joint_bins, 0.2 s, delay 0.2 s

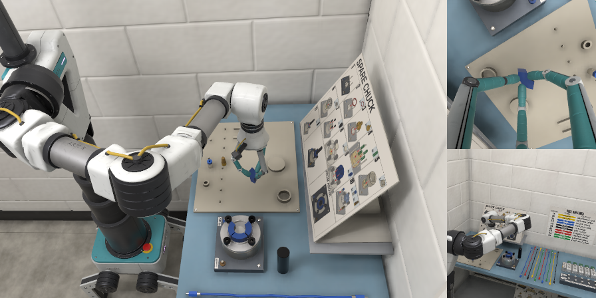R joints 100 33 -108 109 92 -76 -46, 556 -91 90, 1 -1 -100, -50 87 -1, 12, tips 0 -9 199, 16 9 200, -9 6 198. Torso joints 409. Base. Camera 591 -821 1073, -10 64 -76, 99 5 -9

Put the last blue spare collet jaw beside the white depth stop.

133 137 128 133 132 127 80 0 128 128 128 128 128 128 128 128 128 125 128 128 128
